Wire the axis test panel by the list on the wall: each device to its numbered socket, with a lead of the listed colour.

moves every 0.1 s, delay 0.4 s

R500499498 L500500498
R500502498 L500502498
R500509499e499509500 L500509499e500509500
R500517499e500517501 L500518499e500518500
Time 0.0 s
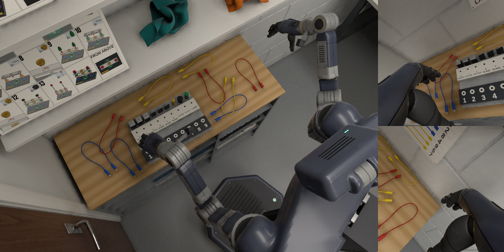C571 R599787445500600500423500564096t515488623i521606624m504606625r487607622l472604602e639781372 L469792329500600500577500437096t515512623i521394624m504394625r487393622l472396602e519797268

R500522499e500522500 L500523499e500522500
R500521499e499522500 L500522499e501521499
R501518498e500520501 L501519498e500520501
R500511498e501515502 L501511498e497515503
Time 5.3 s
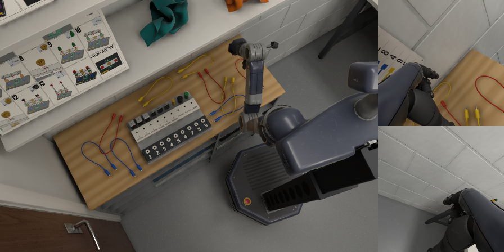C571 R729799466500600500469500595072t515488623i516605624m506544575r490540567l479539560e723793383 L557804438500600500531500405072t515512623i516394624m506456575r490460567l479461560e565809360

Rt500508501i500492501 L484510500499499503500t500492501i500508501
Rt500512501i500489501 L468520501498498506500t500488501i500511501
Rt500512501i500488501 L460526501496497511500t500488501i500512501
Rt500513500i500487500 L459527501495496515500t500487500i500513500
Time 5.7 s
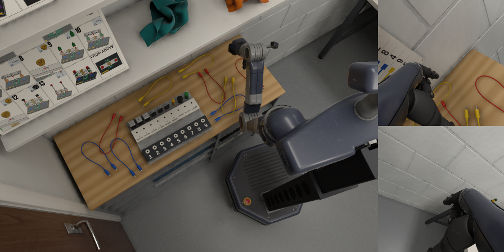C571 R729799466500600500470500595072t515488623i516605624m506544575r490540567l479539560e723793383 L557804438500600500531500405072t515512623i516394624m506456575r490460567l479461560e565809360

Rt500513500i500486500 L462526502495496516500t500487500i500514500
Rt500513500i500487500 L465524502494496517500t500487500i500513500
Rt500512500i500487500 L466523502493495517500t500488500i500513500
Rt500511500i500488500 L467523502493495517500t500489500i500512500
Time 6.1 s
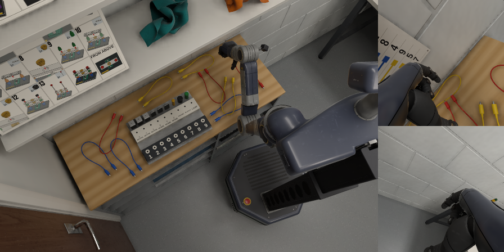C571 R729799466500600500470500595053t515500624i516593625m506544575r490540567l479539560e723793383 L543813439488599495534499406053t515500624i516407625m506456575r490460567l479461560e564810358

Rt500509500i500488500 L467523502494496517500t500491500i500512500
Rt500509500i500496500 L467523502493496517500t500491500i500504500
Rt500508500i499496500 L466524502492495517500t500492500i499504500
Rt500501499i500497499r500500499 L465526503493496516500t500499499i500503499m500500499r500499499
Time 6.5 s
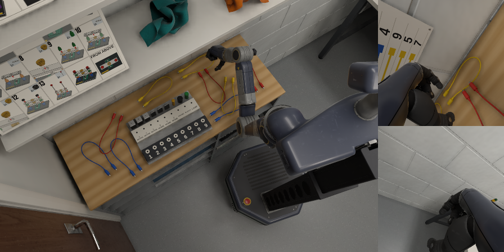C571 R729799466500600500470500595029t515515624i516576625m506544575r490540567l479539560e723793383 L527824440465592483541499409029t515485624i516424625m506456575r490460567l479461560e562811356

Rt501505498i501490498m500500498r500500498l500501498 L462529502493496515500t501494498i501511498m500500498r500499498l500499498
Rt500501500i500499500m500500499r500500499l500500499 L462530502493496515500t500499500i500501500m499500500r500500499l500499500
Rt500507499i500495499m500500499r500500499l500500499 L473532501495497511500t500493499i500504499m500500499r500500499l500500499
Rt501512498i501492498m500500497r500500497l500500498 L486530500497499506500t499501501i499496501m500500501r500500501l500500501
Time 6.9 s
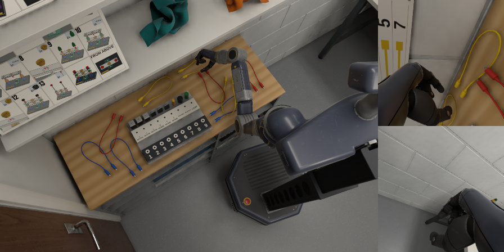C571 R729799466500600500470500595015t515526624i515568625m506543575r490540567l479539560e723793383 L511834441445578470547499412015t515474624i515432625m506456574r490460567l479461560e561810357

Rt500499500i500501500m500500501r500500501l500500501 L495518500499500503500t500499500i500502500
Rt500503500i500497500m500500501r499500500l501500500 L499506499t501494498i501508498m500500498r500500498l501500498
Rt499493502i498507502m500500502r500500502l500500502 L500500499t500501501i500498501m500500501r500500501l501500500
Rm500500501r500500501l500500501 Lm500500501r500500501
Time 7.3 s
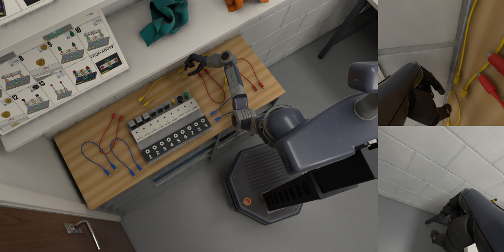C571 R729799466500600500470500595008t515530623i516562624m506543573r490540565l479539559e723793383 L498847441434564460552499414008t515470623i516437624m506456573r490460565l478461559e558807362

Ri499505501
Li499498500
R499498498
L499499498
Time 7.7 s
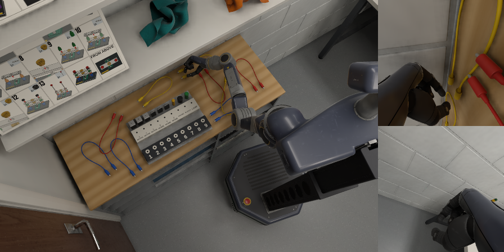C571 R729799466500600500470500595007t515531624i516562625m506543573r490540565l479539559e723793383 L497850442433562460551500414006t515469624i516439625m506457573r490460565l479461559e557807363

R499498498
hold
hold
hold
L497507501499499501500
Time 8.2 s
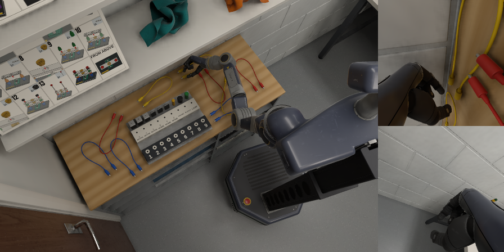C571 R729799466500600500470500595011t515528624i515565625m506543574r490540566l479539560e723793383 L497850442433562460551500414011t515472625i515435625m506456574r490460566l479461559e557807362

L495514503499498502500
L496516502499498502500
L498515500
L499512499
L500508498
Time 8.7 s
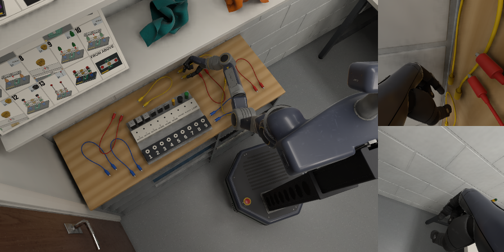C571 R729799465500600500470500595011t515528624i515565625m506543574r490540566l479539560e723793383 L496851442433562459552500414011t515472625i515435625m506456574r490460566l479461560e557806363

L500505498500500500500
hold
hold
hold
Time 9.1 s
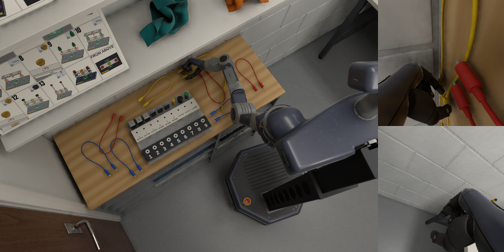C571 R729799466500600500470500595011t515528624i515565625m506543574r490540566l479539560e723793383 L495858443432560457553500415011t515472625i515435625m506456574r490460566l479461560e556804367

Lt501493499i501504500
hold
Lt501494500i501505500
Lt501496500i501506500
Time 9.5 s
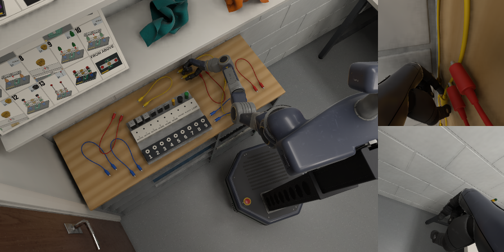C571 R729799465500600500470500595011t515528624i515565625m506543574r490540566l479539560e723793383 L495858442432560457553500415011t514472625i515435625m506456574r490460566l479461560e556803368

Li501506500
Lt500495500i501508500
Lt500499500i501505499
Lt501493498i502510497m500500499r500500499l500500499
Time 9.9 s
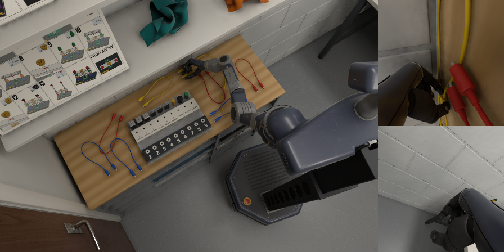C571 R729799466500600500470500595011t515528624i515565625m506543574r490540566l479539560e723793383 L495858443432560457553500415005t515466624i515436626m506457574r490460566l479461560e556803368

Lt502487495i503516494m500500497r500500497l500500497
Lt502483493i503520492
R490501499 L502497498m500500497r500500497
R472506498500500501500 L507488501500500500500t502483494i504520492m500500497r500500497l501499498
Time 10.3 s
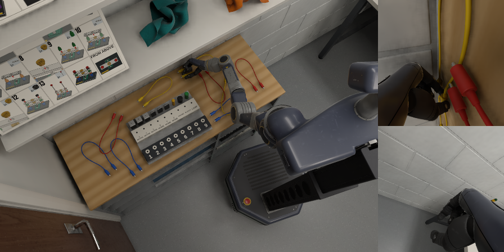C571 R729799466500600500470500595011t515528624i515565625m506543574r490540566l479539560e723793383 L495858443432560457553500415002t515465625i515439627m506456574r490460566l479461560e556803368

R458510498499500503500 L512474506503502501500t502485495i503516494m500500497l501499498
R452511498499501505500 L518464509506506501500t501490498i502511497m500500497r500500497l501499498
R450512498498501505500 L522458510508509502500i501510497m500500497r500500497l500500498
R450512498498501506500 L524455510509510502500t501488496i501512496m500500497l500500498
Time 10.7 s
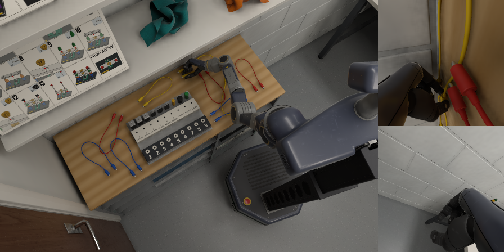C571 R728799466500600500470500595011t515528624i515565625m506543574r490540566l479539560e722794383 L496858443432560457553500415000t515464624i516441626m506456571r490460563l479461557e556804368

R450512498498501507500e483512498 L524454509510511502500t502486495i502514495m500500497r500499497l500500498
R450512498498501507500e483511497 L525455508511512503500t502485494i502516494m500500497l500499498
R449512498498501507500e481511498 L526456507512513503500t502483494i503517494m500500497
R449512499498501508500e481511498 L526456506513513502500t502482493i503519493m500499498r499499499l500499499
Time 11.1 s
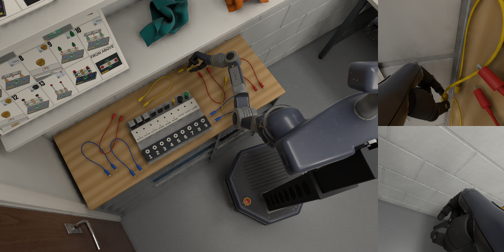C571 R708804465494600498471500596011t515528624i515565625m506543574r490540566l479539560e714801382 L503844447428561468546508412001t515464625i516441626m506456568r490460560l479460554e559807362

R450513499498501508500e481510498 L525457506513513502500
R451513498498501508500e481509497 L525458506513513502500r499499499
R450512498499502508500e482508496 L525458506512513502500t502483494r500499499
R450512498499502509500 L524456505512513502500t502485495i503516494
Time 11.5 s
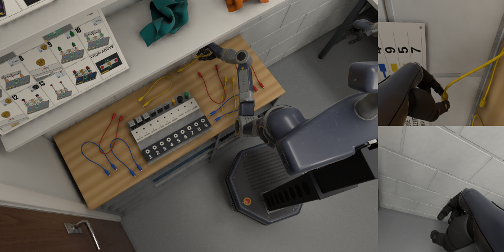C571 R686810465484599495472500596011t515528624i515565625m506543574r490540566l479539560e706806381 L514824452422562492529524407001t515464624i516441626m506456564r490459557l479459552e561811354

R450513498498501509500 L524455505513513501500t501490497i502511496m500500499r500499499l500500499
R451513498498501509500 L523454505512513501500t501492498i501510497r500499500
R451513498498502509500 L519454504511511500500t501490497i501510497m500500501
R451513499498502508500 L511455502510509500500t501491497i501509497m500500501l500500501
